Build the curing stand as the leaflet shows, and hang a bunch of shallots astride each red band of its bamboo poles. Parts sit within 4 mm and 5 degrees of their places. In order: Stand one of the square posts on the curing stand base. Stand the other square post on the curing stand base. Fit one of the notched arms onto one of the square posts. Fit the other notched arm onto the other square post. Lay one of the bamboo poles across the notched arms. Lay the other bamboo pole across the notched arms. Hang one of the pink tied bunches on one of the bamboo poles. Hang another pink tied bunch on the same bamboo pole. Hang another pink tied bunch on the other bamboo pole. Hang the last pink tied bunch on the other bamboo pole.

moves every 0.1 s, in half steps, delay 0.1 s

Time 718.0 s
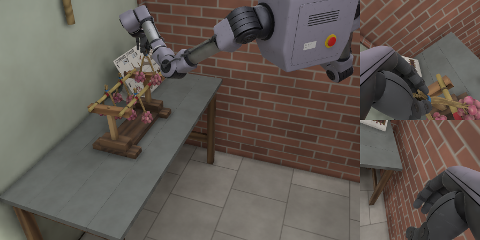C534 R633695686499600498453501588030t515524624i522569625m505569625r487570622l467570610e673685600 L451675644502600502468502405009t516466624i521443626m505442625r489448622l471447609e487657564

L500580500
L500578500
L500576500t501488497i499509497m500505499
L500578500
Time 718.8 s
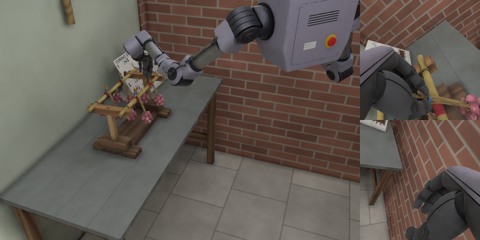C534 R633695686499600498453501588030t515524624i522569625m505569625r487570622l467570610e673685600 L451706644501600501469502405009t515467624i521443626m505442626r489448622l471447609e494665562

L497524500
L500516500
L507510498
L511510496
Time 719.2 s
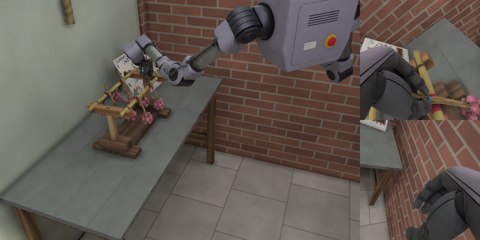C534 R633695686499600498453501588030t515524624i522569625m505569625r487570622l467570610e673685600 L451710644501600502469502405009t515467624i521443626m505442626r489448622l471447609e495665562

hold
L504504498
hold
hold
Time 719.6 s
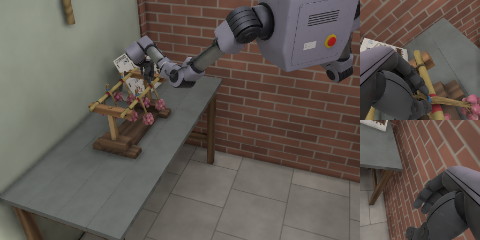C534 R633695686499600498453501588030t515524624i522569625m505569625r487570622l467570610e673685600 L452711644501600502469502405009t515467624i521443626m505442626r489448622l471447609e496667561

hold
hold
hold
hold
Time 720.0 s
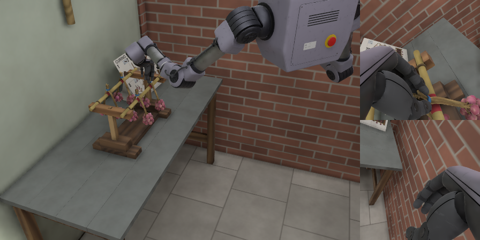C534 R633695686499600498453501588030t515524624i522569625m505569625r487570622l467570610e673685600 L452711644501600502469502405009t515467624i521443626m505442626r489448622l471447609e496667561

hold
hold
L500502500500496500500
L500502500500492500500
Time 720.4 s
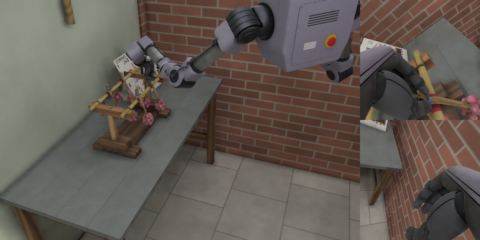C534 R633695686499600498453501588030t515524624i522569625m505569625r487570622l467570610e673685600 L452711644501600502469502405009t515467624i521443626m505442626r489448622l471447609e496667561

L500502500500492500500
hold
hold
Lt501490497i500505498m500504498
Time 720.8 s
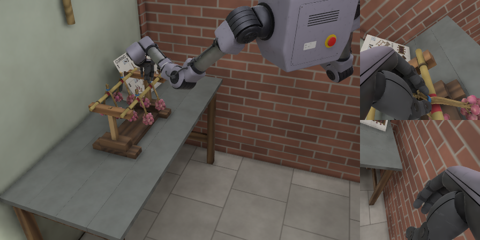C534 R633695686499600498453501588030t515524624i522569625m505569625r487570622l467570610e673685600 L452711644501600502473502404009t515467624i521443626m505442626r489448622l471447609e496668560

Lt500497499i500502499m500501499
Lt500501500i500499500m500499500
Lr500499500l500499500
Lt500501500i500499500m500499500r500498500l500498500
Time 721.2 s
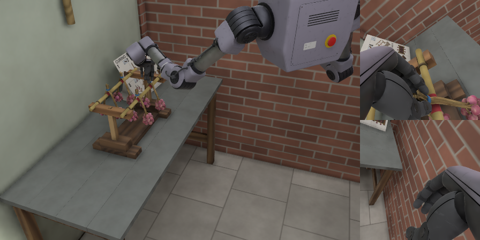C534 R633695686499600498453501588030t515524624i522569625m505569625r487570622l467570610e673685600 L452711644501600502473502404012t515468624i521442626m505441626r489448622l471447609e496668560

L500496500i500499500m500499500r500498500
L501478498t500503500i500497500m500497500r500496500l499497500
L503456497t500506500i501492500m500493500r499492500l499494500
L513436487t500508500i501490500m500491500r499487500l498489501
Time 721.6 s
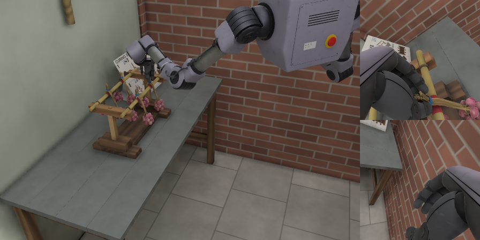C534 R633695686499600498453501588030t515524624i522569625m505569625r487570622l467570610e673685600 L453708643501600502473502404016t515470625i522440626m505438626r489445622l470444609e496668560

L528426479t500509500i501489500m500490500r499485500l497485501
L545430470t500510500i501489500m500490500r499491500l497487501
L552440465t500511500i501489500m500490500r499487500l498489500
L552450465t500511500i501489500m500490500r499486500l497488499
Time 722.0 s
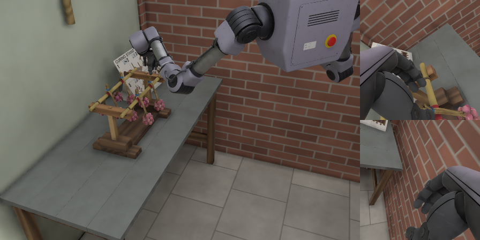C534 R633695686498600498453501588030t515524624i522569625m505569625r487570622l467570610e673685600 L459694639500600502473502404041t515482625i523426626m505426626r487429622l467427610e494669553

L545458470t500511500i501490500m500489500r499486500l498488500
L536468478t500510500i501491500m500490500r499489500l498491500
L527476483t500506500l499496500
L515488491t500502500l499497499
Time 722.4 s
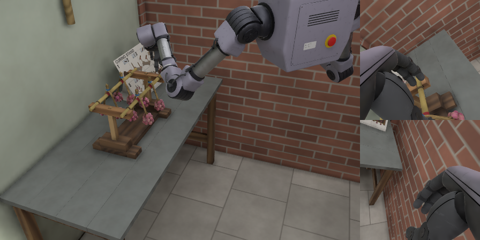C534 R633695686499600498453501588030t515524624i522569625m505569625r487570622l467570610e673685600 L468686633500600502473502404069t515496625i524412626m505412626r486412622l464413610e493670543

L505496497
hold
hold
hold
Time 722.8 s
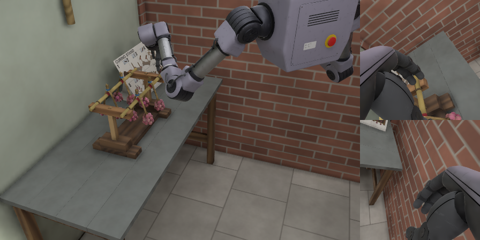C534 R633695686499600498453501588030t515524624i522569625m505569625r487570622l467570610e673685600 L469685632501600502473502404070t515496625i524411626m505411626r485411622l463411609e493670543

hold
hold
hold
hold
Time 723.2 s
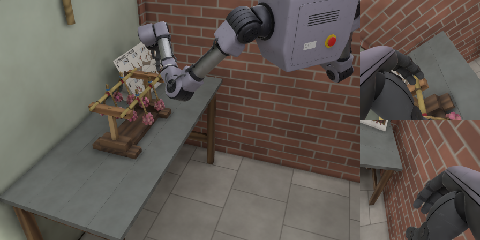C534 R633695686499600498453501588030t515524624i522569625m505569625r487570622l467570610e673685600 L469685632501600502473502404070t515496625i524411626m505411626r485411622l463411609e493670543

hold
hold
hold
hold
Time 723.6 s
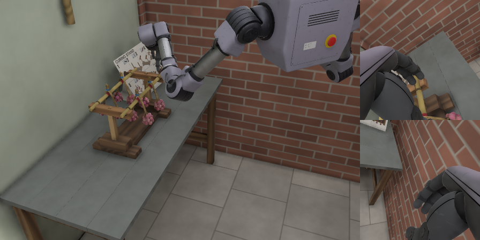C534 R633695686499600498453501588030t515524624i522569625m505569625r487570622l467570610e673685600 L469685632501600502473502404070t515496625i524411626m505411626r485411622l463411609e493670543

done
